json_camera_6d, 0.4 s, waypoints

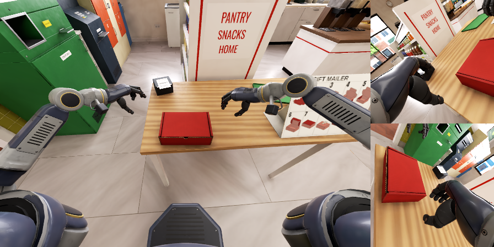R 201 -59 548, -13 50 86, -81 -56 20, 47, tips 15 16 124, 21 78 125, 4 78 125, -13 79 122, -27 81 109. L -220 -91 563, 31 35 89, -51 85 -16, 74, tips 15 -2 125, 22 -93 127, 4 -89 127, -12 -56 110, -25 -65 107. Base. Head 0 50. Camera 1347, 0 -64 -77
{"right": {"position": [0.201, -0.059, 0.548], "rotation": [-0.576, 0.666, -0.474, -0.806, -0.558, 0.197], "gripper": 0.047, "thumb": [0.015, 0.016, 0.124], "index": [0.021, 0.078, 0.125], "middle": [0.004, 0.078, 0.125], "ring": [-0.013, 0.079, 0.122], "little": [-0.027, 0.081, 0.109]}, "left": {"position": [-0.220, -0.091, 0.563], "rotation": [0.806, 0.403, -0.435, -0.507, 0.848, -0.156], "gripper": 0.074, "thumb": [0.015, -0.002, 0.125], "index": [0.022, -0.093, 0.127], "middle": [0.004, -0.089, 0.127], "ring": [-0.012, -0.056, 0.110], "little": [-0.025, -0.065, 0.107]}, "base": [0.000, 0.000, 0.000], "head": [-0.002, 0.872]}

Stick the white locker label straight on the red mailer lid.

{"right": {"position": [0.201, -0.059, 0.548], "rotation": [-0.576, 0.666, -0.474, -0.806, -0.558, 0.197], "gripper": 0.048, "thumb": [0.015, 0.016, 0.124], "index": [0.021, 0.078, 0.125], "middle": [0.004, 0.078, 0.125], "ring": [-0.013, 0.078, 0.122], "little": [-0.028, 0.081, 0.109]}, "left": {"position": [-0.220, -0.092, 0.563], "rotation": [0.806, 0.403, -0.434, -0.508, 0.847, -0.155], "gripper": 0.096, "thumb": [0.015, 0.013, 0.123], "index": [0.024, -0.106, 0.124], "middle": [0.006, -0.106, 0.126], "ring": [-0.010, -0.040, 0.070], "little": [-0.021, -0.038, 0.063]}, "base": [0.000, 0.000, 0.000], "head": [-0.004, 0.871]}
